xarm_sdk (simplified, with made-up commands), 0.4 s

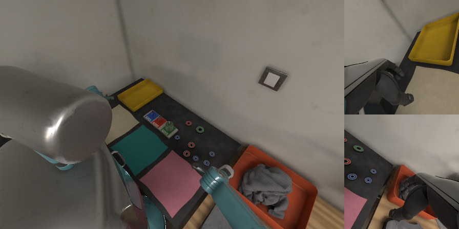R 470 -170 177, 0 0 -100, 100 0 0, 60, tips 15 9 124, 21 84 125, 4 84 125. L 204 594 131, 0 -1 -100, -30 -95 0, 55, tips 15 -12 124, 21 -82 125, 4 -82 125. Base. Camera 156 -252 903, 36 54 -76, 84 -55 1
right.set_servo_cartesian([469.8, -169.9, 177.4, 180.0, 0.0, 90.0])
right.set_gripper_position(530)
right.move_thumb(15.1, 9.3, 124.4)
right.move_index(21.1, 84.1, 125.4)
right.move_middle(4.2, 84.1, 125.1)
left.set_servo_cartesian([203.6, 593.8, 130.8, 179.7, -0.2, -17.3])
left.set_gripper_position(488)
left.move_thumb(15.3, -11.5, 124.2)
left.move_index(21.4, -81.7, 125.4)
left.move_middle(4.2, -81.5, 125.2)
base.move(0.0, 0.0, 0.0)

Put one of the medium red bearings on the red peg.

right.set_servo_cartesian([469.9, -169.9, 177.2, 180.0, 0.0, 90.0])
right.move_thumb(14.8, 8.8, 124.2)
right.move_index(21.0, 83.8, 125.2)
right.move_middle(4.2, 83.9, 125.1)
left.set_servo_cartesian([146.2, 655.4, 128.8, 180.1, -0.1, -7.1])
left.set_gripper_position(490)
left.move_thumb(15.4, -11.3, 124.2)
left.move_index(21.4, -81.9, 125.4)
left.move_middle(4.3, -81.4, 125.5)
base.move(-0.1, 0.0, 0.0)
